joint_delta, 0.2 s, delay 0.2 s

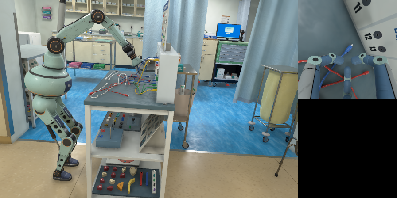R joints -24 41 90 -63 17 139, 635 226 903, 58 1 -82, 42 -86 29, 21, tips 0 -18 133, 16 9 133, -16 10 133. Torso joints 274. Base. Camera 658 -1708 1336, 2 94 -33, 100 0 7

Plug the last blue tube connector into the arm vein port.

R500513493481491520501t500500500i500500500m499500500
